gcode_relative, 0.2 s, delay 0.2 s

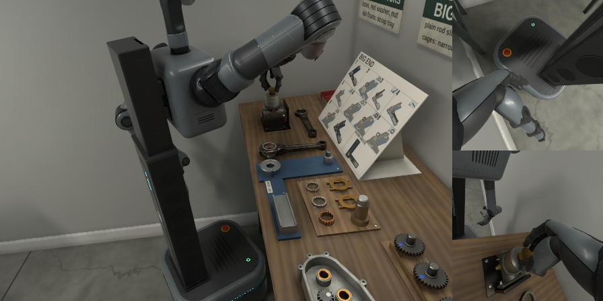R 388 -13 1025, -1 -1 -100, -30 95 0, 30, tips 17 23 124, 26 70 124, 6 69 124, -14 43 57. L -62 238 469, -75 -5 -66, -62 42 67, 96, tips 17 13 122, 29 -106 123, 6 -107 125, -18 -107 121. Base. Camera -266 -980 1501, 34 77 -54, 88 -46 -12

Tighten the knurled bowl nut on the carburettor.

T1 G91 G1 X0.3 Y0.2 Z0.2 A-0.1 B0.3 C23.5 S37.3
T1 M100 (ring) 0.2 -1.0 4.3
